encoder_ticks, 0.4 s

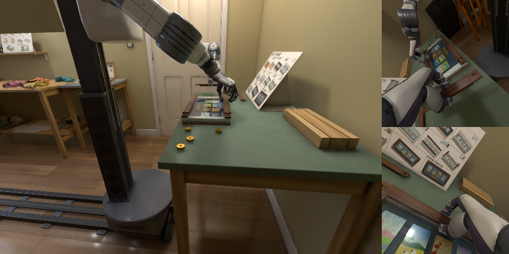R joints 49 29 -86 101 14 -79 97, 517 -75 861, 3 7 -100, 97 -26 1, 23, tips 16 30 124, 24 64 126, 6 72 123, -10 42 56, -22 42 51. L joints 41 45 -53 84 94 -76 -79, 493 213 893, 1 1 -100, 22 98 1, 21, tips 15 -29 124, 24 -64 125, 6 -65 125, -11 -43 56, -22 -42 51. Torso joints 810. Base. Camera 299 -889 1078, 5 92 -40, 100 -6 -3
2606,2380,1075,3199,2203,1150,3146,23,16,30,124,24,64,126,6,72,123,-10,42,56,-22,42,51,2513,2555,1446,3002,3113,1186,1144,21,15,-29,124,24,-64,125,6,-65,125,-11,-43,56,-22,-42,51,810,0,0,2048

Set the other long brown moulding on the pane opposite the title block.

2601,2375,1072,3174,2203,1165,3142,8,20,55,115,21,42,118,6,69,123,-10,42,56,-21,41,51,2516,2551,1446,2996,3114,1183,1142,6,16,-46,119,23,-55,123,5,-56,122,-11,-43,56,-21,-42,51,810,0,0,2048
